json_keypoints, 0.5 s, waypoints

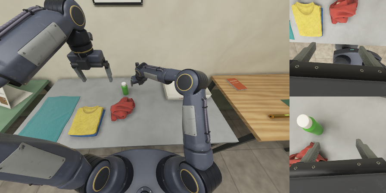R 646 60 167, 43 20 -88, 40 -92 -1, 92. L 390 216 426, 0 0 -100, 0 -100 0, 110. Base. Head 0 50. Camera 50 1 709, 64 0 -77, 0 -100 0
{"right": {"points": [594.4, 36.3, 272.7, 623.6, 110.8, 167.3, 668.5, 8.6, 166.5]}, "left": {"points": [390.6, 215.8, 545.8, 390.4, 150.8, 425.8, 390.4, 280.8, 425.7]}, "base": [0.0, 0.0, 0.000], "head": [0.001, 0.872]}

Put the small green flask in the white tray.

{"right": {"points": [593.6, 121.8, 255.9, 621.1, 201.2, 153.6, 675.5, 103.7, 153.6]}, "left": {"points": [390.5, 216.2, 545.6, 390.4, 151.1, 425.7, 390.4, 281.1, 425.6]}, "head": [0.002, 0.870]}
